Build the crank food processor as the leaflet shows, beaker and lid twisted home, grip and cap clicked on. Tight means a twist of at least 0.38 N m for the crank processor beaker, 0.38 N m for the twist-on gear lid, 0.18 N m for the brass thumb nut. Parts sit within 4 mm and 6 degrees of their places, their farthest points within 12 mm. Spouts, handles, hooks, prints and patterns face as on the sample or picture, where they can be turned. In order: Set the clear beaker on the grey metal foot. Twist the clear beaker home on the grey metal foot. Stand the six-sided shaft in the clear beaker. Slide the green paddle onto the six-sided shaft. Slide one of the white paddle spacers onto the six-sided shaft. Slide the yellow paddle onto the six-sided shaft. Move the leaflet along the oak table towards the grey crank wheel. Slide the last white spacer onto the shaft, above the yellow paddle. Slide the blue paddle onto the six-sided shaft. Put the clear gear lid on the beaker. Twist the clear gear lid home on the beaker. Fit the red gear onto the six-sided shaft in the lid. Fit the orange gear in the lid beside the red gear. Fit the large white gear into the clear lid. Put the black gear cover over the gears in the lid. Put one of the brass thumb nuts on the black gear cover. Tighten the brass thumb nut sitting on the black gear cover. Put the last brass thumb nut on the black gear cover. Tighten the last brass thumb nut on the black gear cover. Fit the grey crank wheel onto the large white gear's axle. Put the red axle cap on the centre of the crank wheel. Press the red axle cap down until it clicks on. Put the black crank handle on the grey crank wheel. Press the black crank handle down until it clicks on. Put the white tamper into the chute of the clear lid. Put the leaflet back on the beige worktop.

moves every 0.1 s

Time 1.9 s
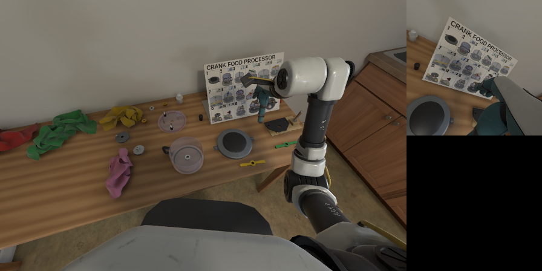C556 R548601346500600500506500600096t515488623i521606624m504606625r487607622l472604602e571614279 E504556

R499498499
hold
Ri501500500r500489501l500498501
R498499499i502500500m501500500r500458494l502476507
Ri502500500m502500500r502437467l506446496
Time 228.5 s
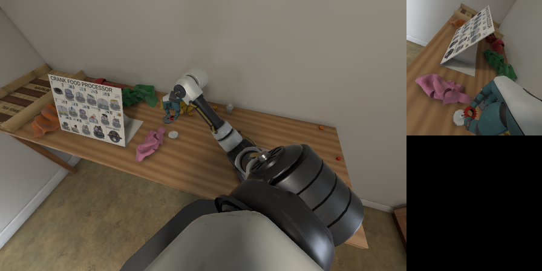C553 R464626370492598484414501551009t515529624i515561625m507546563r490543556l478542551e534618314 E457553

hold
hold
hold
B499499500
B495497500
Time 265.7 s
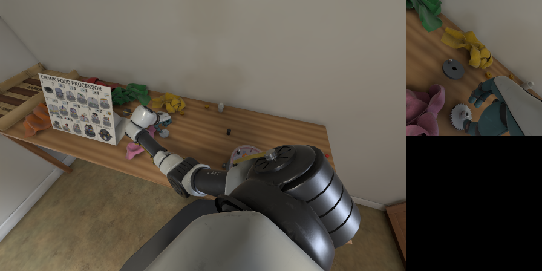C553 R444662381500600500529500596030t515525625i523569625m506569626r490540566l478539559e487616294 E457553

R500523499
R500516499
hold
hold
hold
hold
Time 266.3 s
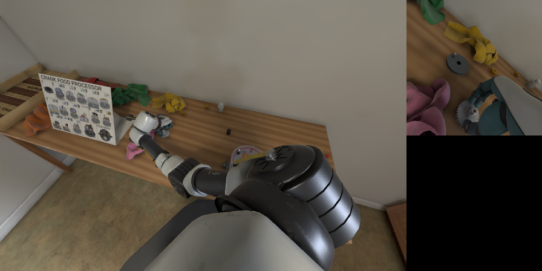C553 R444667381500600500529500596030t515525625i523569625m506569626r490540566l478539559e488617294 E457553

Rt500506500i500496500m500494500
hold
Ri500496500m500494500
Rt500505500i500496500m500494500
Rt500504500i500496500m500494500
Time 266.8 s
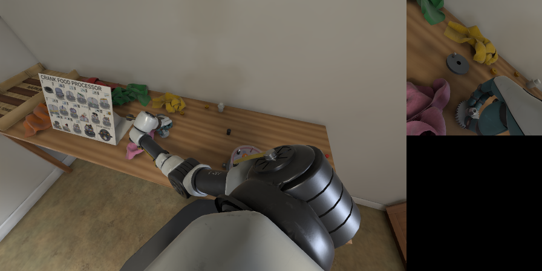C553 R444667381500600500529500596015t515532625i523564625m506561626r490540566l478539559e488617294 E457553

Rt500505500i500495500m500494499
Rt500501500i500495500m500499499
Ri500495500
Rt500504499i500499500m500498499
Rt501509498i500499499m500495499r500500499l501500499
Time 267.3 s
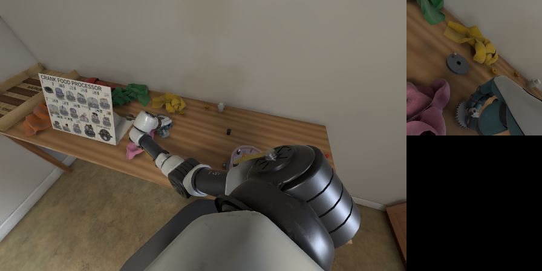C553 R444667381500600500529500596012t515532625i524560626m506559625r490540566l478539559e488617294 E457553

Rt501512497i499498499r500500497l501500497
Ri499496498m500495498
Rt500509497m500495498r500500497l501500497
Rr500500497l500500498
Rl500500498
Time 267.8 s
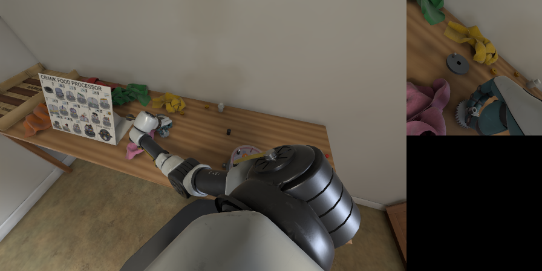C553 R444667381500600500529500596010t516534624i523560625m506558626r490540561l479539555e488617294 E457553

Rr500500497l500500498
R500491499
R500478499r500501497l500501498
R502464499
R506455498
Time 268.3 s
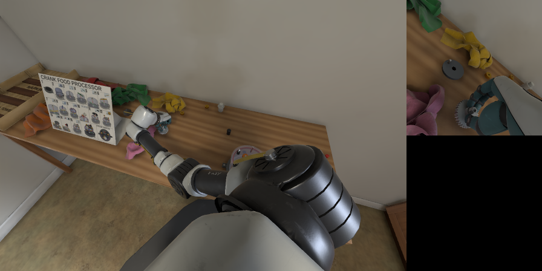C553 R445658381500600500529500596010t516534624i523560625m506558626r490541558l479540553e487616294 E457553

R511452498m500495498r499501499l500501499
R516452498
R520453499t500510497m500494497r500501499l500501499
R522455499t500511497i499495499m499493497r500501499
R521459498500499500500t500512497
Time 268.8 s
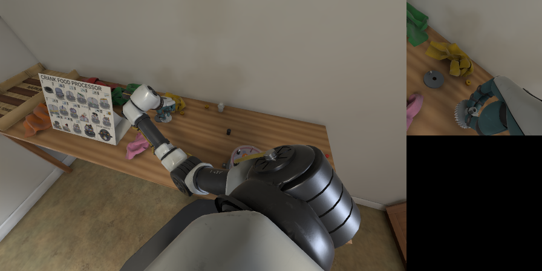C553 R454634381500600500528500596009t516534624i523560625m506558625r490542556l478542551e489617296 E457553

R517466498t500512496r500501499
R512477498i499494498
R505488499
Rt499510497i500495498m500494497
Rt499508498i500496499m500495498
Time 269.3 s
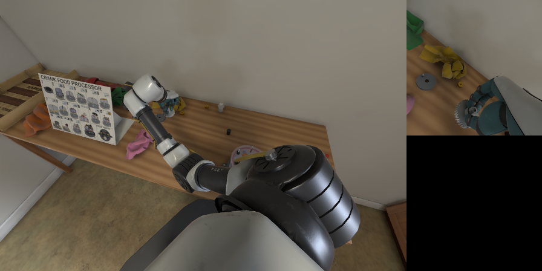C553 R458627381500600500528500596009t516535624i524559625m506557625r490543556l478542551e490616298 E457553

hold
Ri499497499
B495499500
B487496500
R502497497501500500500 B479493500
